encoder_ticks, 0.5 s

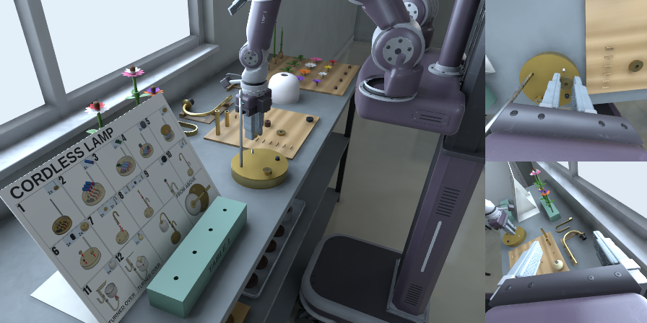R joints 16 27 56 29 -116 -77 -107, 605 -145 1123, 30 82 -49, 94 -34 -1, 94. L joints 9 35 15 118 1 13 153, 382 241 897, -1 -1 -100, -29 -96 1, 23. Torso joints 749. Base. Camera -8 1106 1421, 37 -75 -55, -90 -44 0
2234,2351,2684,2379,725,1174,827,94,2154,2443,2221,3389,2063,2192,3786,23,749,0,0,2048

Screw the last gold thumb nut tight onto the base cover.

2234,2350,2685,2379,724,1175,827,94,2166,2466,2229,3373,2038,2178,3833,17,749,0,0,2048
